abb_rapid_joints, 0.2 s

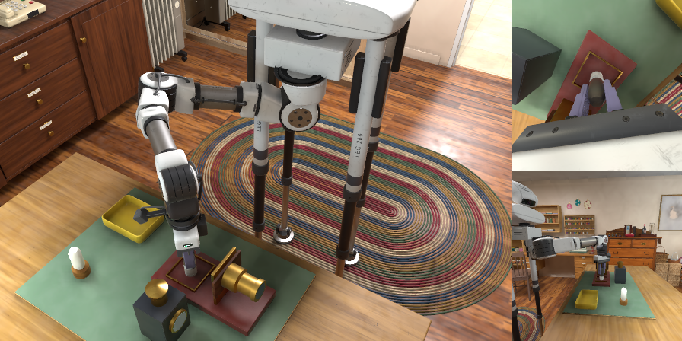R joints 65 100 -83 109 -79 93 98, 701 -81 90, 0 -1 -100, -80 -60 1, 26. Torso joints 559. Base. Camera 1250 322 946, -68 -30 -67, -40 92 0
MoveAbsJ [65.1,100.1,-83.2,108.8,-78.6,93.4,97.6], vmax, fine, tool0;
g_MoveTo 26.0;
Set_torso [559.0];
Set_base [0.0,0.0,0.0];

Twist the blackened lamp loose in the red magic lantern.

MoveAbsJ [64.6,97.8,-81.4,108.3,-79.8,96.2,68.4], vmax, fine, tool0;
g_MoveTo 20.1;
Set_base [-0.2,0.1,0.0];
